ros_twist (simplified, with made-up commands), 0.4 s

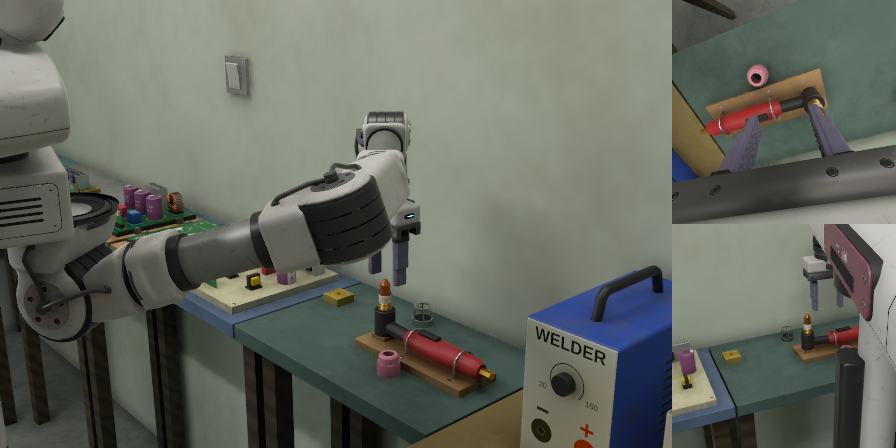R 728 99 973, 1 0 -100, -17 99 0, 54. Camera 139 -1044 1467, 38 87 -31, 91 -41 -2

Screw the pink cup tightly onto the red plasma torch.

twist: {linear: {x: -0.042, y: -0.091, z: -0.167}, angular: {x: 0.00, y: 0.01, z: 0.24}}
gripper: {position: 0.054}
